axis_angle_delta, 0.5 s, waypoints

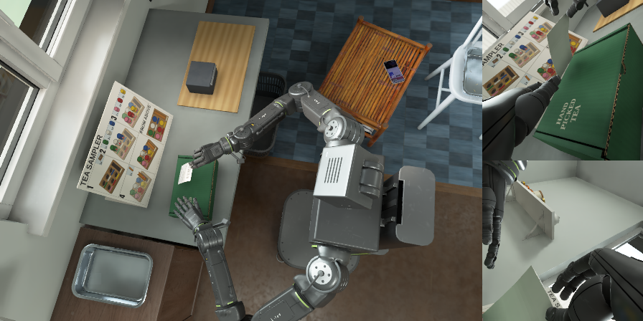R 561 -73 1004, 83 34 -44, 19 57 80, 16, tips 13 25 104, 20 53 105, 5 53 105, -9 34 55, -18 33 49. L 532 101 913, 18 -7 -98, -78 59 -19, 24, tips 47 -87 62, 22 -119 83, 4 -129 86, -14 -122 81, -34 -103 71. Base. Camera 222 199 2095, 15 -27 -95, -98 -19 -10

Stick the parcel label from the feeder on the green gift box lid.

right position: -2.1 1.7 -4.0; gripper: 1.5; thumb: 0.0 0.1 0.0; middle: 0.0 0.0 0.0; ring: 0.0 0.0 0.0; little: 0.0 0.0 0.0
left position: -0.1 0.0 0.0; gripper: 2.4; thumb: 0.0 0.0 0.0; index: 0.0 -0.1 -0.1; middle: 0.0 0.0 0.0; ring: 0.0 0.0 0.0; little: 0.0 0.1 0.1
base: 0.0 0.0 0.0
